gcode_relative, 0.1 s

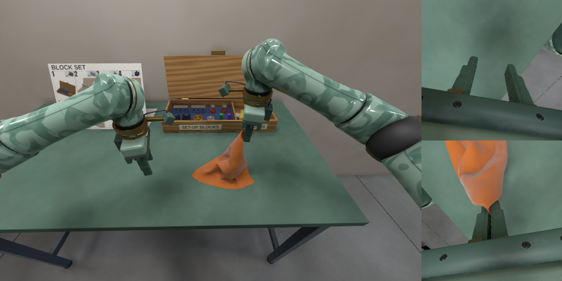R 513 -112 1032, 1 1 -100, 97 -23 1, 2. L 438 180 994, 0 1 -100, -97 -24 0, 43. Base. Head 0 43. Camera 163 0 1342, 73 0 -68, 0 -100 0

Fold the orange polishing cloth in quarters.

T1 G91 G1 X8.3 Y-5.1 Z-2.4 A0.0 B-0.2 C2.0 S1.7
